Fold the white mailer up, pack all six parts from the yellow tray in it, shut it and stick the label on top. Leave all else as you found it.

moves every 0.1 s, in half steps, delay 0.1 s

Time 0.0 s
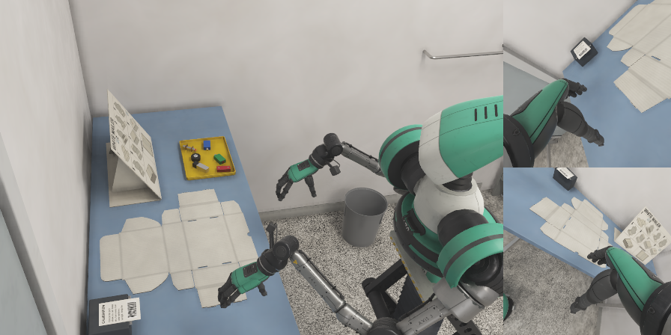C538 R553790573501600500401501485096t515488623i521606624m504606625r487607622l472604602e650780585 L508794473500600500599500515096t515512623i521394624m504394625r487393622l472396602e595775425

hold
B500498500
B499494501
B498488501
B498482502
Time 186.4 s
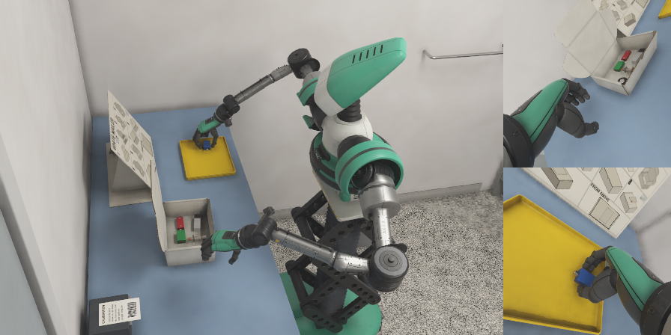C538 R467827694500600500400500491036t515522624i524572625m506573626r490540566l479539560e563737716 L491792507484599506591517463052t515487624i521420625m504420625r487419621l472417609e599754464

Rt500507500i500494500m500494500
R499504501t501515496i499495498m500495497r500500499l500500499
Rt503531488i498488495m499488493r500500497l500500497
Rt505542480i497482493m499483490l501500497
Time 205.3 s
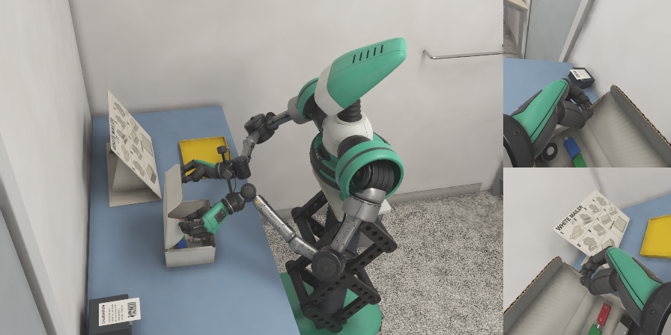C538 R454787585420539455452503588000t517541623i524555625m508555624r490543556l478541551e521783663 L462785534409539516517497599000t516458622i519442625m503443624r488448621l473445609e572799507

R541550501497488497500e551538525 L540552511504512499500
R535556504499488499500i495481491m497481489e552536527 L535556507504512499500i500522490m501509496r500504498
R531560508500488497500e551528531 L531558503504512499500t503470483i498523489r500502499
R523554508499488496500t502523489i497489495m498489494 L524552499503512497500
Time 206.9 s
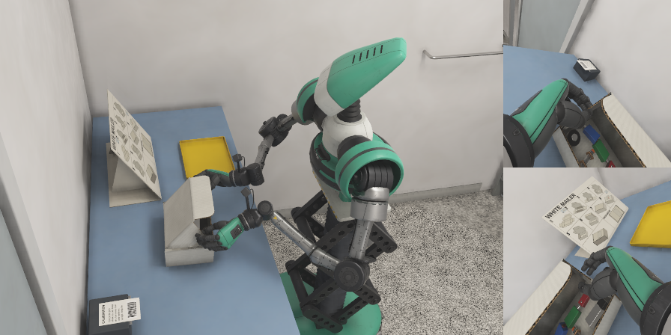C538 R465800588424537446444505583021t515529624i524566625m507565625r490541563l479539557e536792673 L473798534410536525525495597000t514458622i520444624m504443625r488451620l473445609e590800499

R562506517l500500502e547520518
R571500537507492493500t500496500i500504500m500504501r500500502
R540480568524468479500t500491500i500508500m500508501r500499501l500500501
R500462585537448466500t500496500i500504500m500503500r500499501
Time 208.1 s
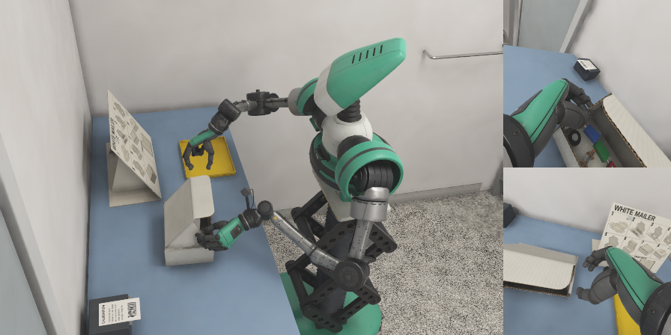C538 R468776593506596472400507501044t515517624i524577626m506577626r490540566l478539559e521766683 L473798534410536525525495597000t515458622i521445624m503444624r488451620l473445609e589800499

R483496378527480490500t500494500i500506500m500506500
R481500377524484493500t500499500i500501500m500501500
R483502378523484494500t500494500i500506500m500506500
R488506381520486497500t500499500i500501500m500501500e481448380
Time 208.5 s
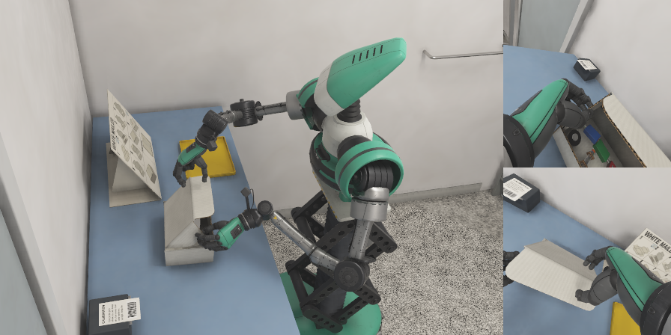C538 R466775569516598495402516487053t515513624i524581626m506581626r490540566l478539559e506759653 L473798534410536525525495597000t515458622i521445624m503444624r488451620l473445609e589800499

R508520398511492511500t500497500i500502500m500503500e490452425
R528534421501498524500t500501500i500499500m500499500e499480465
R537542457496500524500
R531534489493500516500 Lt504475487i499516493m501507496
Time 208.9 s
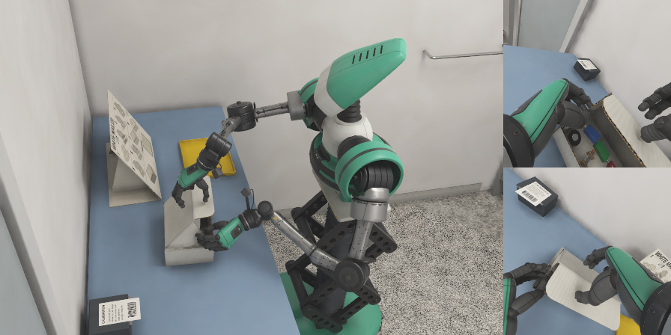C538 R469779549508600503402509483057t515511624i524583626m506583626r490540566l478539559e504750635 L473798534410536525525495597000t515458622i521445624m503444624r488451620l473445609e589800499

R517522503496500507500 Lt501490496i499506498m501503499
R506510503 Lt500501500i499500500m500499500
Li499499500r500498500l500498500
Lt500501500i500498500m499498500r500497500l500497500
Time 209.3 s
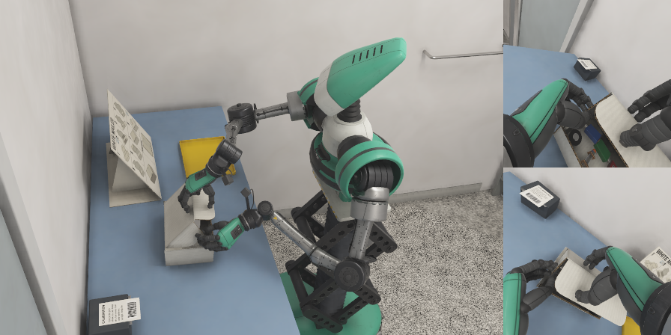C538 R472783549503600501402503483056t515512624i524583626m506582626r490540566l478539559e504754636 L473799534411537526525495597002t515460623i521444624m503444624r488451620l473445609e590800499

Rt501500500 Lt500501500i500498500m500497500r500497500l500497500
Lt500506500i500495500m500494500r500493501l500494500
Rt501500500 Lt499509501i500492501m500494501r500490501l500492500
Li500492501m501495501r500490501l500492500
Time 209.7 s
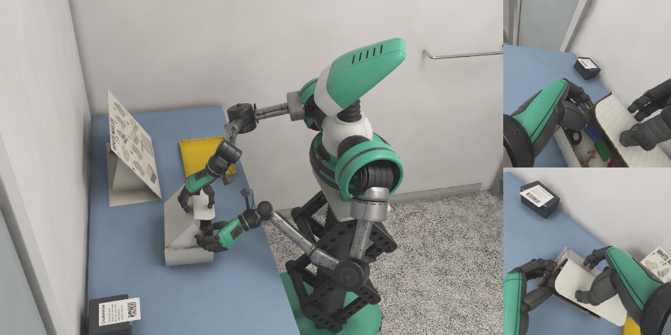C538 R472783549503600501402503483056t515511624i524583626m506582626r490540566l478539559e504754636 L473799534411537526526495596009t516464623i521440624m503439624r488445620l473439609e590800499

Rt501500500 Li500497501r499492501
Lt500502501
L508500500
L521500501r500499500
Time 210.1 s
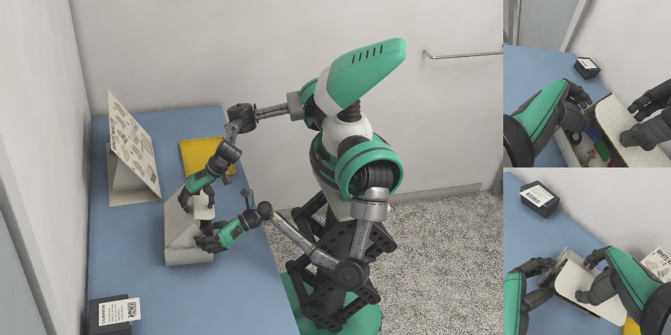C538 R472783549503600501402504483056t515511624i524583626m506582626r490540566l478539559e504754636 L473799534411537526526495596020t515470624i521435626m504436625r487435622l473433609e590800499

L551504503t500501500
R503502500 L576506500499502499500t500502500i500499500m500498500r500498500l499498500e558488473
R510512501t501501500 L568500469490516487500t500508500i500493500m500492500r500493500l499493500e558450425
R520524503 L541490433482536473500t500502500i500498500m500498500r500498500l500498500e544400380
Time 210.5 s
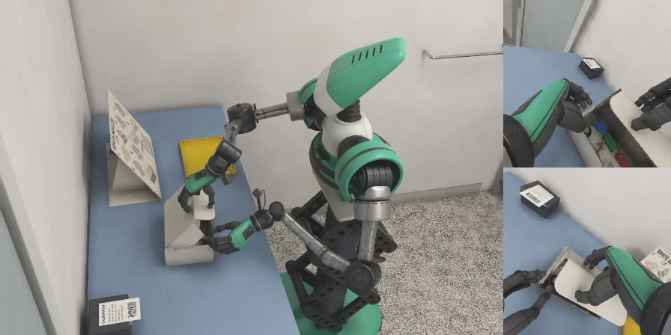C538 R472783549503600501402504483056t515511624i524583626m506582626r490540566l478539559e504754636 L485800535412539527527495596022t515472624i521435626m504435625r487434622l473432609e597799496

R524530501501502499500 L511484409473554465500t500506500i500494500m500494500r500494500l500495500e525350359
R524532501 L490486405469564460500t500501500i500499500m500499500r500499500l500499500
R516522501500500497500 L460488427469568466500t500507500i500493500m500493500r500493500l500493500
R506510503i499499499 L438494455472568477500t500511500i500489500m500489500r500489500l501492500
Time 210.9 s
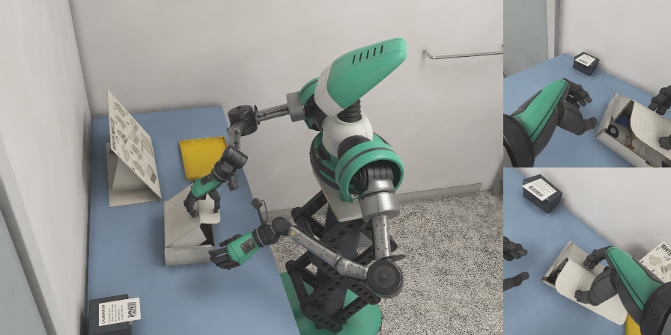C538 R477789550504600501401504484056t516511624i524583626m506583626r490540566l478539559e505757638 L487799518440565546561502579033t515477624i521429626m504429625r487429622l472427609e603773471

Rt499500500 L425500473475568483500t500503500i500497500m500497500r500497500l500497500
L424502478475566486500t500505500i500496500m500496500r500495500l500495500
Rm499498499 L425502479475564486500t501508500i500493500m500493500r500493500l499491500
L424506492477566489500t500505500i500495500m500495500r500495500l500494500
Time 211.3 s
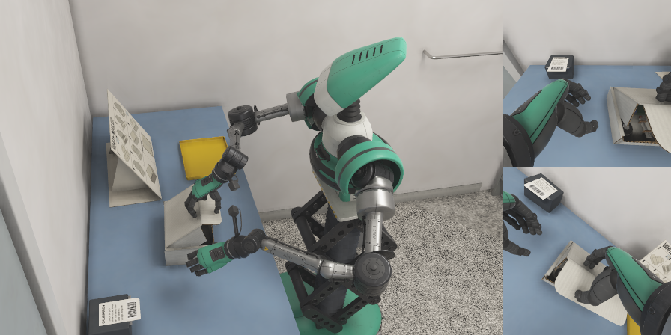C538 R477789550504600501401504483056t515511624i523582625m506583625r490540566l478539559e505757638 L472800512478582553593502536051t515486625i521420626m504420625r487419622l472417610e587764468

L421512511479572493500t500508500i500492500m500492500r500492500l500493499
Ri501500501 L421514528482576499500t500510500i500490500m500490500r500490500l501494498
Rm500498500 L428514538487574501500t500515500i500485500m500485500r500486500l500490497
L434516541489570503500t500516499i499487500m500484500r500488500l500489496
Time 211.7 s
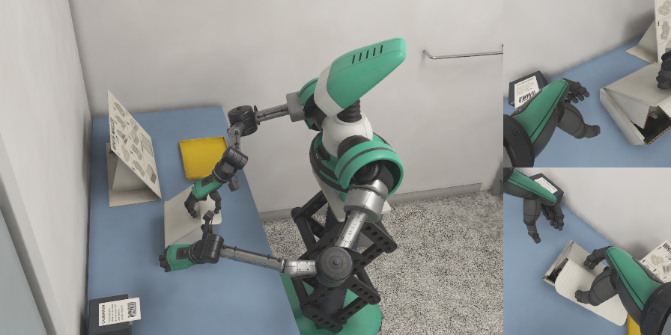C538 R477789550505600501401505483056t515511624i524582625m506583625r490540566l478539559e505757638 L459803514504588547600500491071t515496625i521410626m504410626r487409622l473409608e568767477

L445524547490562504500t500511499r500490500l499491496
L458534557493554504500i500495499r500493500l499494497
L475532548496538501500
Rm500499501 L489518525496518501500
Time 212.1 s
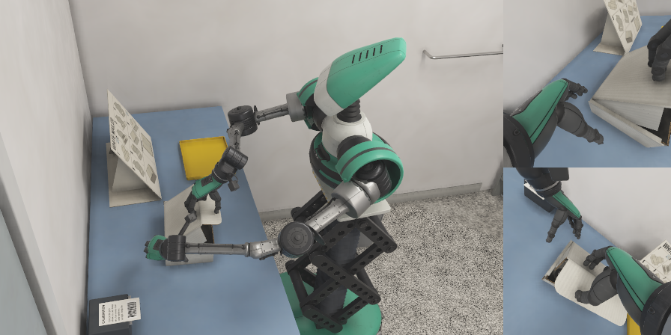C538 R477789550504600501401505483056t515511624i524582626m506582625r490540566l478539559e505757638 L449809525522590538586500450096t515510624i521398626m504397626r487396622l472399604e543763497

hold
Ri499500499
Rm501499500 L501500496
hold
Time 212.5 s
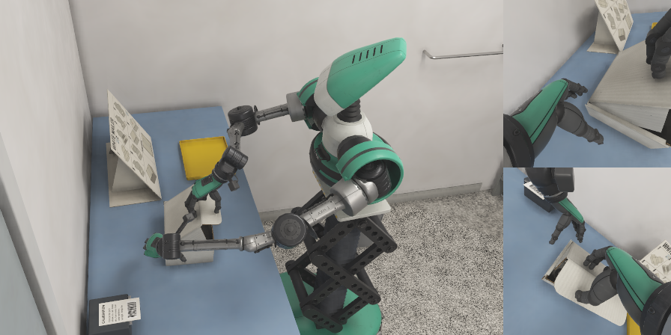C538 R477789550504600501401504483056t515511624i524582625m506582626r490540566l478539559e505757638 L448810526523591535584500446096t515510624i521398625m504397626r487396622l472397603e539761503

L504514510
Ri501500501 L513538530
R503504500500500508500t500499500i501502501m500501500 L517544534
R504512501496502524500t500498500 L513526521
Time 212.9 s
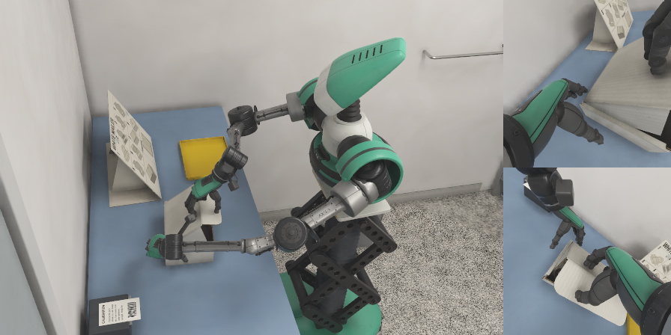C538 R477789550504600501401504484056t515511624i524582625m507582626r490540566l478539559e505757638 L450815530523591535584500446096t515510624i521398625m504397626r487396622l472397603e540764502

R503518503494502537500 L507508507
R499520504494502540500t500498500m500501500
R494520503494500537500
R492520500494500534500e501506510
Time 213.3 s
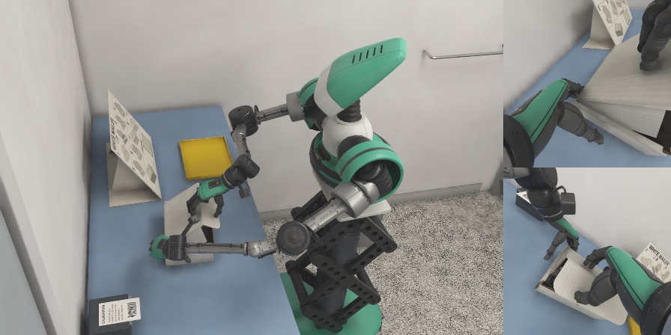C538 R476793551480598497403480485060t515509624i524584626m507583625r490540566l478539559e506760641 L451817532523591535584500446096t515510624i521398625m504397626r487396622l472397603e542767501

R490520499496500533500t500503500m499499500 Li500498499
R487518499496500530500t500510500i499497500m499496499r500500499l501500499
R487518499496500527500t501519498i499492499m499492498r500500497l501501498
R486518500497500525500t501525497i499489499m500489498l501500497 Li500497499
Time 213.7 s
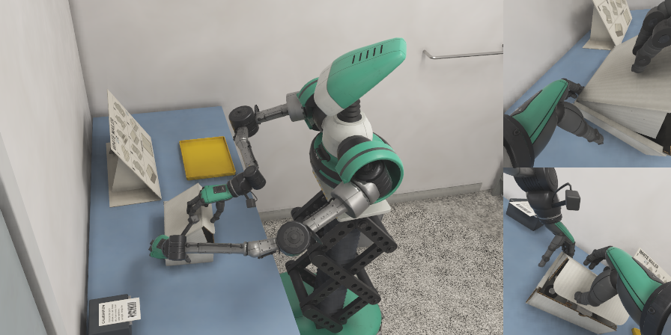C538 R474796550460591494410460486057t515510624i524582626m506581625r490540565l479539559e506761642 L451817532523591535584500446096t515510624i521398625m504397626r487396622l472397603e542767501

R489518500497500523500t501515498i500495499m500495499r500500497 L501500501
R494520500497500520500t501508500i500495500m500495501r500500497l500500498 Li501497499
R499522501497500514500t500501500i500499500m500499501l500501498
R500522503499500507500m500498501r500501498
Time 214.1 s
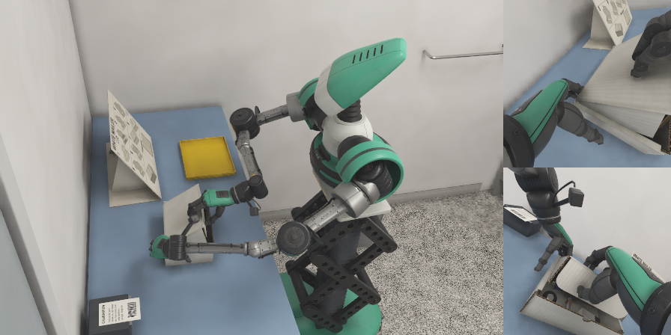C538 R472799550447584492417446486040t515520624i523576625m506575624r490540562l479539556e507764642 L451817532523591535585500447096t515510624i520396625m504397626r487396622l472397603e542767501

R501520501
R501518501501502496500m500499500r500501499e500500497 Li502498499
R503514503503502486500t500502500
R501508501506500472500t500502500m500499500r500499500
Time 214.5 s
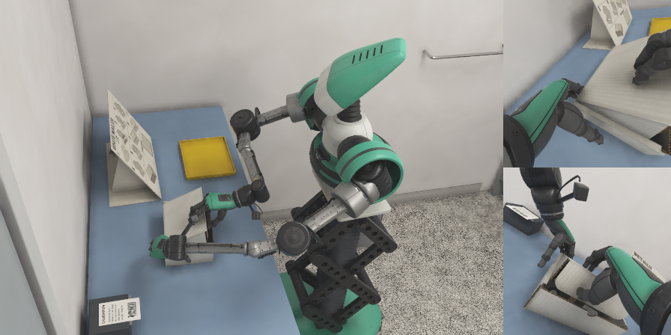C538 R474802550447584492417446487044t515517624i523576625m506576625r490541560l479540554e507765642 L451817532523591536585500447096t515510624i521397625m504397626r487396622l472397603e542767501

R501506501506500463500t500501500i500501500m500501500
R503504503504500459500m500500499
R506508503506500463500m500501500
R511516503506500472500t500499500i500502500
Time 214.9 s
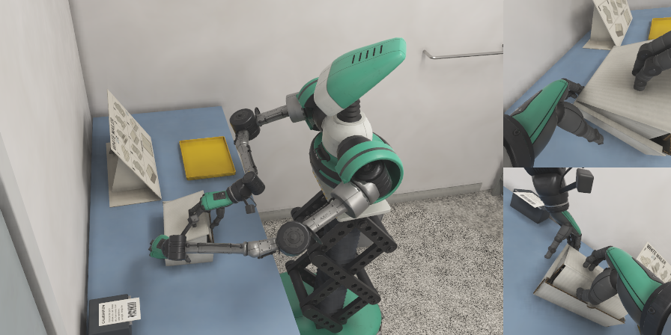C538 R475804550470595495406469485046t515517624i523577625m506578624r490540560l479540554e507765642 L451817532523591536584500447096t515510624i521397625m504397626r487396622l472397603e542767501

R514520503504500479500t500496500i500505500m500502501e501500499
R514524503501500482500e501502501
R511524503501500482500t500498500i500501500m500499500 Li500496498
R508526503501500482500m500497500 Li500495498
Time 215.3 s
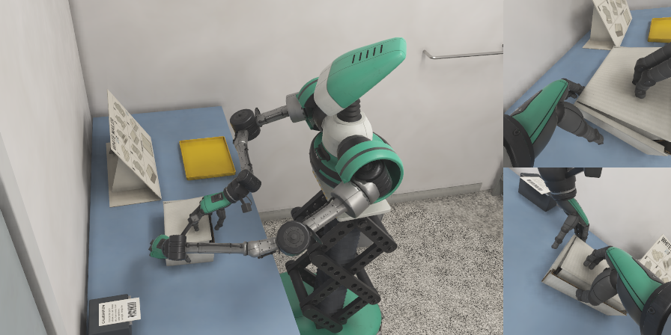C538 R478808551484599497403484485053t514514624i523582625m506583625r490540560l479540554e507765642 L451817532523591535584500446096t515510624i522398626m504397626r487396622l472397603e542767501

R506518500503500486500t500501500m500496499 Li500494497
R503510500501500493500i500499500m500496499 Li500494497
Rm500496500 Li500497499
Li500499500
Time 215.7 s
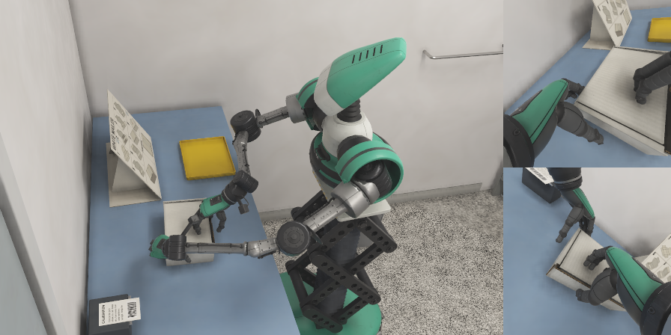C538 R480811551491600499402491485051t514514624i523581625m506579624r490540560l479540554e508766642 L451817532523591535584500446096t515510624i521397625m504397626r487396622l472397603e542767501

Ri500498500m499498500
hold
Ri500498500
R503488503m500499500 L494480494
R506460508i500497500 L484448487
R497444520500496500500r500500501l500500501 L483430477497492506500t500493501i500506501m500504500r500504500l500504502e501470473
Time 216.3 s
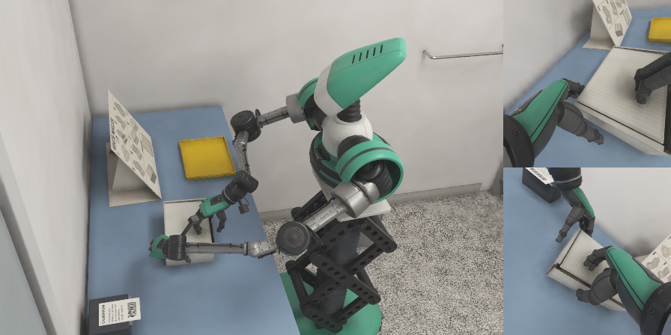C538 R480810551492600499402492484050t514514624i523580625m505578624r490540560l479540554e508766642 L451816531523591535584500446096t515510624i521396625m504397626r487396622l472397603e542767501

R486454537501488499500i500500501m501501501r500500502l500500502 L494438469493480516500
R477472548503482497500m501502501l500500503 L506450463490470521500i500506500m500504500r500504500
R472476557501476499500t501501500i501500500m501501501r499501504l500499504e502478578 L511448458489462528500t500494500i500507500m500507500r500507500l501504502
R463478574500470497500e510472595 L514440449485452535500t500490500i500511500m500512500r500511500l501506503
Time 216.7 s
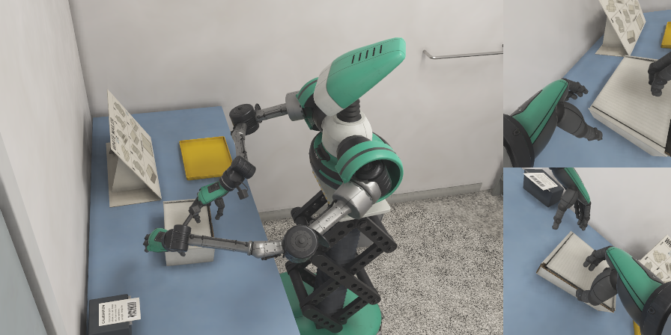C538 R477801559493600499403493475050t515514624i523579626m506579625r490540562l478540557e507761654 L449802524507594533591507460086t515503625i521403626m504401625r487400622l472401605e552764487

R455478588501464496500i500499500r500500503 L515442439485448544500t500490500i500511500m500512500r500511500l500507503
R451476595503462494500t500506500i500497500m500497500r500500501 L508454421490458552500t500491500i500509500m500510500r500511500l500510503
R452476596503460494500t500503500r500500501 L500474404494472557500i500502500m500501500r500506500
R449476596501460496500t500507499i500497499m500496499r500500499 L493488388494478557500t500503500m500501500r500501500l500506501
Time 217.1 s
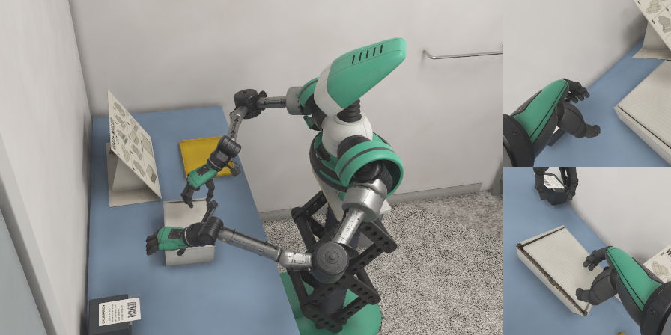C538 R469797575496600499411496454047t515516624i524578625m507578625r490540566l478539559e510757670 L450792512472594521594532487063t515492625i521415626m504414625r487412622l472409609e567764475

R448476595503460497500t500499500i500499500m500499500r501500500 L490494385494480559500t500499500i500504500m500505500r500503500l500504500
R449476596503460497500t500502500i500499500m500499500r500500501 L487494385494482559500i500504500m500505500r500505500l500504500
R455478585501464496500t500508499i499495500m499496499r500500499l501500498 L487496385494482559500t500492500i500507500m500505500l500504500
R475488551500478497500t500499500i500501500m499500500r499500500l501500500 L487496385494480559500t500491500i500505500m500505500r500505500l500504500
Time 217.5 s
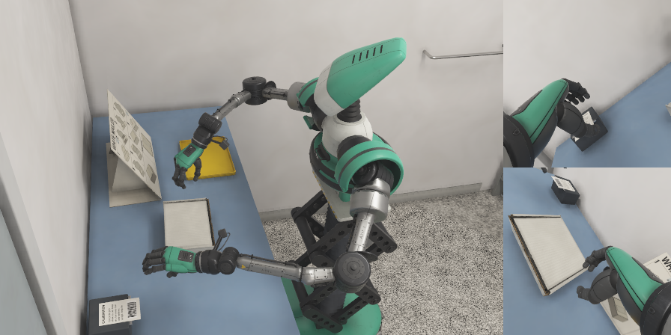C538 R458792594499600500428499431041t515520624i524575625m507575625r490540566l478539559e517751686 L447788488434574510574567497058t515491625i521418626m504418626r487417622l473417609e580769472

R492496517t500498500i500500501m500500501 L488502395493480552500t500497500i500505500m500505500r500505500l500504500
Rt500495501i500501500m500501501r500500501 L494506435496488530500t500497500m500505500
Rl500500501 L497506475500494511500t500497499i500503499m500501499
Lt500500499i500501500m500501500l500499500
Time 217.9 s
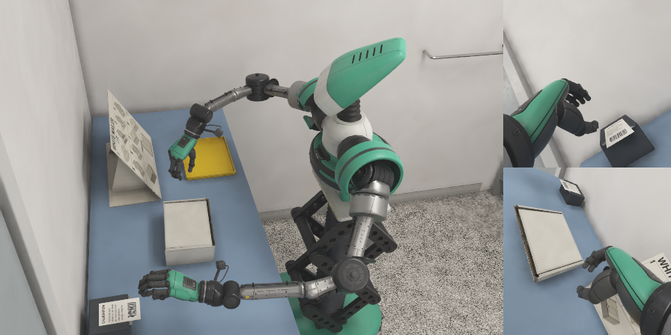C538 R455790601500600499435500424039t515520624i524574626m506574626r490540566l479539559e519750688 L444787469412548500548588500046t515485625i521424626m504423626r487423622l473422609e581778477

L500502500500498500500t500499500l500500499
Lt500499500l500501500
Lt500499500i500502500m500501500r500502500l500501500
L504530510t500499500r500504500l500504500
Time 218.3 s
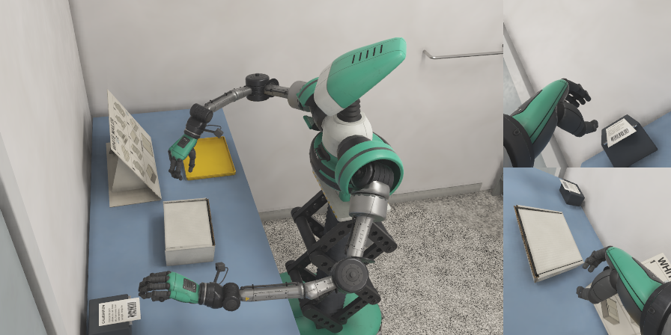C538 R455790601500600500435500424040t515519624i523573625m506574625r490540566l479539560e519750688 L444787469412547499547588501043t515483624i521425626m504424625r487424622l473422609e581779478

L510568527t501491499i500506499m500503499r500505500l500505500
L506596534t500497500i500504500m500504500l500502500
L494600528500502500500i500501500m500502500l500502500
L489572517t500488498i500507499m500504500
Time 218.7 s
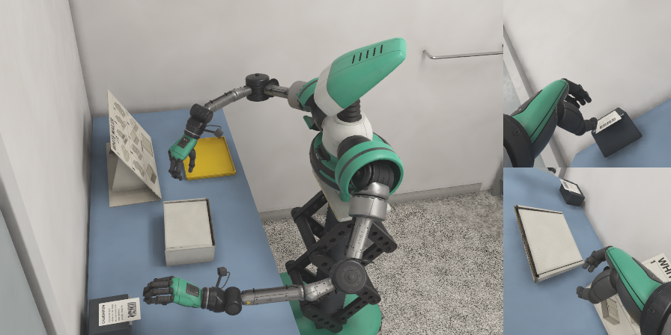C538 R455790601500600500435500424040t515519624i523573625m506574625r490540566l479539560e519750688 L445798473412547499547588501034t516477624i521430625m504427625r487429622l473426609e581784482

L493532507t500498500i500501500m500502500
Lt500491498i500505499m500503499
L503500500t500505501i500497500m500501500
Li500497500m500500501
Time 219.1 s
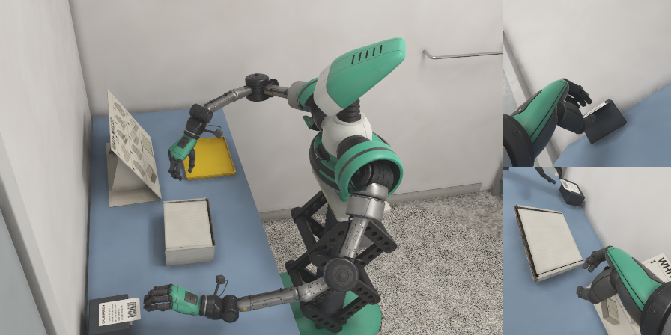C538 R455790601500600500435500424040t515519624i523573625m506574625r490540566l479539560e519750688 L444808475412547500547588501026t515472623i521433625m504430625r487429622l473427609e577786485

R500500500 Lm500499501
L494502497
L479512496
L465516493
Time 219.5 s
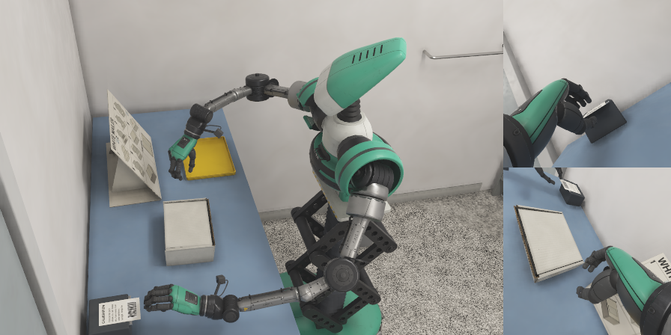C538 R455790601500600500435500424040t515519624i523573625m506574625r490540566l479539560e519750688 L443808475412547499547588501031t515476624i521430625m504430626r487429622l473427609e577786485

L456512490
L460504492
L479500496
L494498497
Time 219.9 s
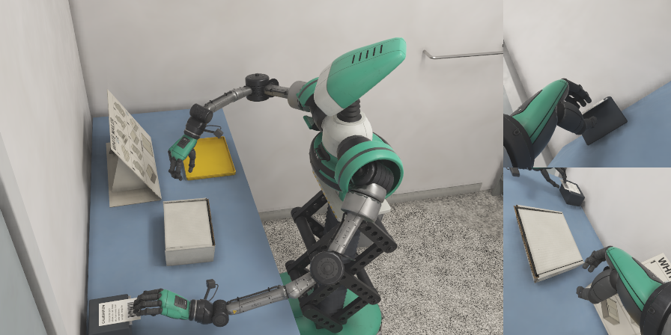C538 R455791601500600500435500424040t515519624i523573625m506574625r490540566l479539560e519750688 L435811473412547500547588501031t515476624i521430625m504430626r487429622l473427609e566783489

hold
Lt500496500i500503500m500505499r500505500l500504500
Lt500495500i500504500m500506499r500506500l500505500
Lr500506500l500505500
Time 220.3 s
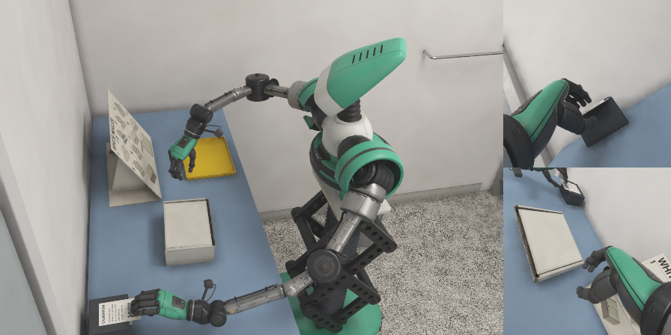C538 R455790601500600500435500424040t515519624i523573625m506574625r490540566l479539560e519750688 L435810473412547500547588501030t515475624i521431625m504431626r487430622l473428609e565782489

Lt500496500i500504500m500504500r500506500l500505500
Lt500496500i500504500m500504500r500506500l500505500
L501500501i500504500m500504500r500506500l500505500
Lt499496500i500504500m500504500r500505499l500505500
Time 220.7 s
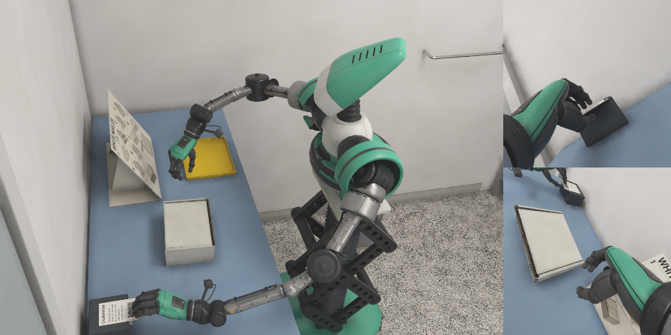C538 R455790601500600500435500424040t515519624i523573625m506574625r490540566l479539560e519750688 L435811473412547500547588501017t516469624i521437625m504438625r487439622l473436609e565782489

Lt499496500i500504500m500504500l500505500
Lt500496500i500504500m500504500
Lt500496500i500504500
Lt501495499i500502500m500501500
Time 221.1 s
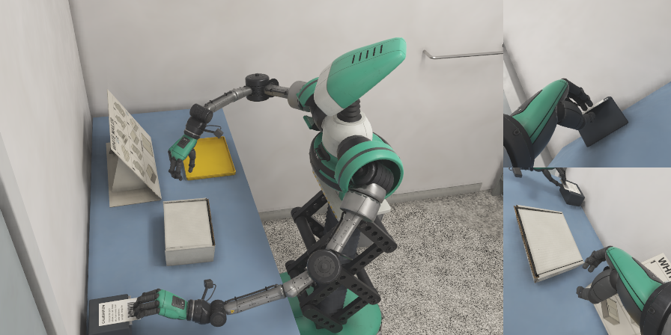C538 R455790601500600500435500424040t515519624i523573625m506574625r490540566l479539560e519750688 L435811473412547500547588501009t515465624i521441625m504442625r487443621l473441609e565782490

Lt500500501i500500501
Lt500496500i500504500m500504500r500504500l500504500
Li500505500l500505500
Lt500494499i500507499m500505500r500504500l500505500
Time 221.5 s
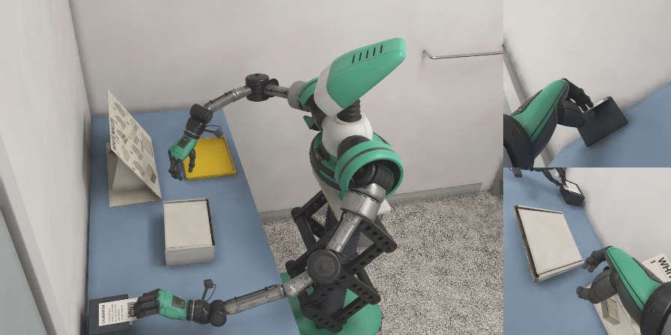C538 R455790601500600500435500424040t515519624i523573625m506574625r490540566l479539560e519750688 L435811473412547500547588501004t515462625i521443626m504444625r487444621l473442609e565782490

Lt501492497i499504498m500501499r500504500l500504500
L500494500
L503478500r501501500
L510454501t501491498i500505499m500503499r501502499l500502500
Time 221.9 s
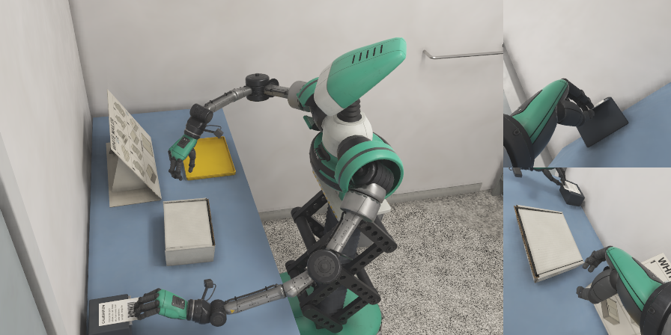C538 R455790601500600500435500424040t515519624i523573625m506574625r490540566l479539560e519750688 L435810473412547499547588501000t515460624i521446625m504445625r487448622l473448609e565782489

L524422504t501491497l500501500
L533398507i500506498m500504499
L535388507t501491496i500507497
L530402507t501489496i499508497m500504498
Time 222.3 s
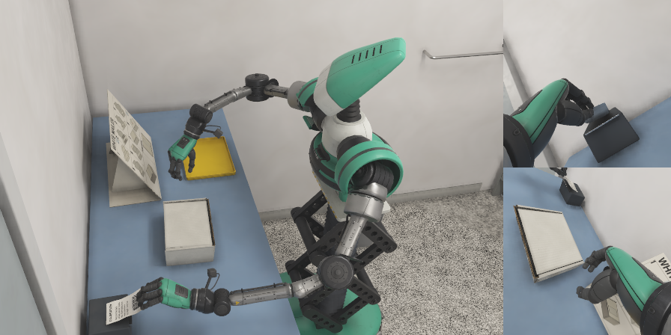C538 R455790601500600500435500424040t515519624i523573625m506574625r490540566l479539560e519750688 L439796473412547499547588501000t515458624i521446626m504446625r488450621l473449609e574782483

L516444504t501488496
L503482503t501487496i499508497
Lt501486495i500509496m501504498
hold
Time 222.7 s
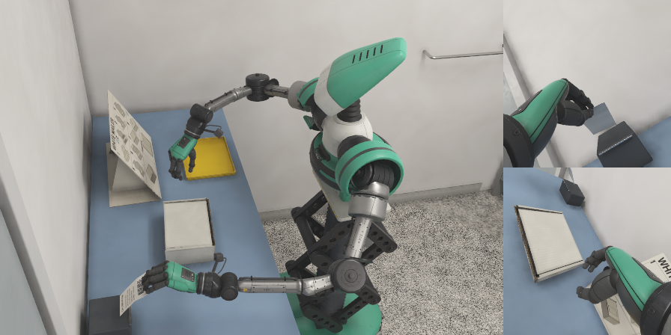C538 R455790601500600500435500424040t515519624i523573625m506574625r490540566l479539560e519750688 L443783475412547499547588501000t515457624i520446625m504446625r488450621l473449609e580781480

L501500516t501484494i499511496m501506498l500501500
L502500558500502503500t501483493m500506497r500501500
L503500599500502506500i499512496
L503498616499502507500t502481492i499513495m500507497
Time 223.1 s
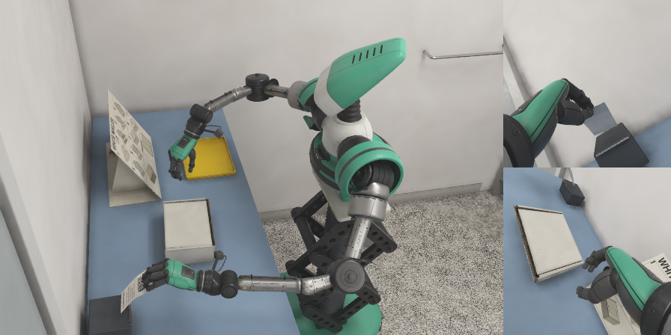C538 R455790600500600500435500424040t515519624i523573625m506574625r490540566l479539560e519750688 L442783479412547500547588500000t515457624i521446626m504446625r488450621l473450609e580784483

L503498616499502507500t502480491i499514494r500501499
L504498615500504506500t502479491m501507497
L504498615501504507500t503478490i500515493m501508496
L503498616501504507500t503477489
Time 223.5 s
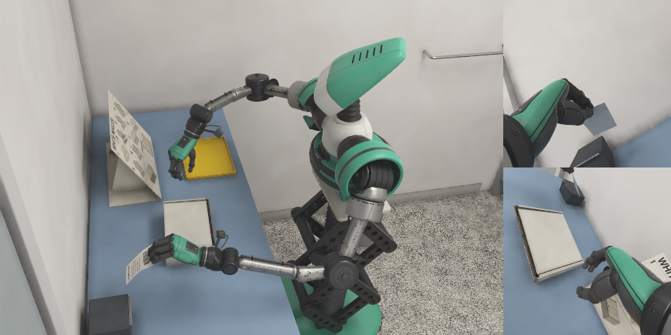C538 R455791601500600500435500424040t515519624i523573625m506574625r490540566l479539560e519750688 L443783503410543501543590499000t515457624i520447626m504447625r488451620l473450609e579798501

L503498616501502507500t503476489i499516493
L503498616500502506500t502475488m500509495
L503498613500502506500t502474487
L503500607500502506500t503473487i499518492
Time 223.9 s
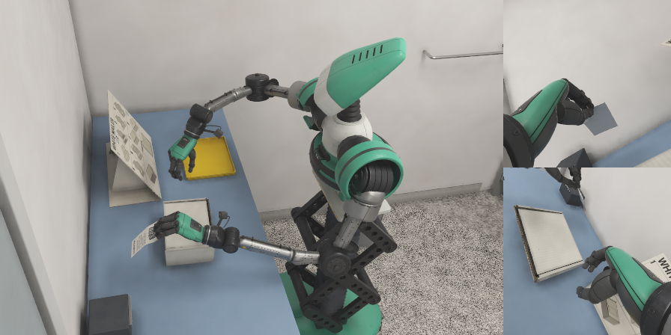C538 R455790601500600500435500424040t515519624i523573625m506574625r490540566l479539560e519750688 L443783527408539503539592499000t515457624i521447626m504447625r488452620l473450609e579806521

L503502602501502507500t504472486i499518491m501509495r500501500
L503502599501502507500t504472485i500519491
L506502599500502506500t504471485i500520490m501510495
L504502598500500506500t503470484r500501500
